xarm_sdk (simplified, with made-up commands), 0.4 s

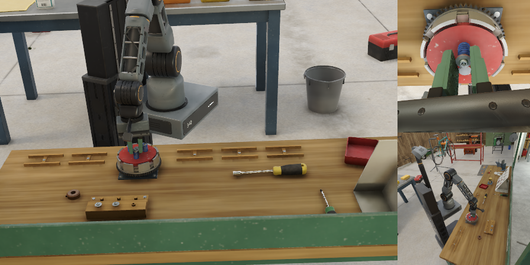R 159 -353 898, 0 -1 -100, -80 -60 1, 19. Base. Camera 1024 -1490 1740, -43 76 -49, 88 47 -4
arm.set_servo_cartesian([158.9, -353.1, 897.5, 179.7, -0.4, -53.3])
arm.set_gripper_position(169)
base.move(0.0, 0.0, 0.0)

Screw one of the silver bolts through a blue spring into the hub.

arm.set_servo_cartesian([158.9, -353.4, 897.7, 179.8, -0.5, -59.3])
arm.set_gripper_position(304)
